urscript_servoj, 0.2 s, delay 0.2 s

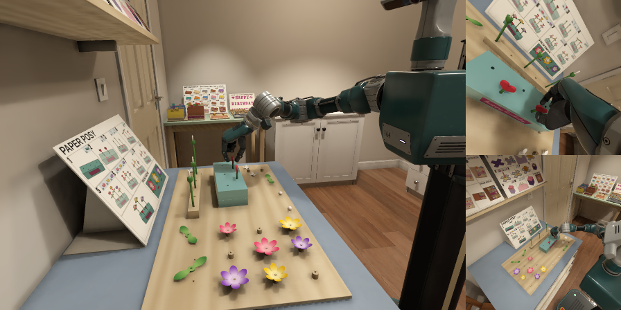R joints 65 50 -64 118 40 -85 48, 557 -152 103, 10 -18 -98, 99 14 7, 7, tips 15 31 124, 15 63 125, 7 44 72, -10 41 65, -21 38 58. Torso joints 616. Base. Camera 490 691 404, 7 -94 -32, -100 -7 -3
servoj([1.1273, 0.8717, -1.1149, 2.0539, 0.6898, -1.4801, 0.8459])
rq_move(236)
set_thumb([0.015, 0.031, 0.124])
set_index([0.015, 0.063, 0.125])
set_middle([0.007, 0.044, 0.072])
set_ring([-0.010, 0.041, 0.065])
set_little([-0.021, 0.038, 0.058])
set_torso([0.616])
set_base([0.000, 0.000, 0.0000])

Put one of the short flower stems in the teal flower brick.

servoj([1.1688, 0.8564, -1.0892, 2.0491, 0.7382, -1.5203, 0.8263])
rq_move(222)
set_thumb([0.015, 0.027, 0.124])
set_index([0.014, 0.067, 0.125])
set_middle([0.006, 0.044, 0.074])
set_ring([-0.010, 0.040, 0.066])
set_little([-0.021, 0.039, 0.059])
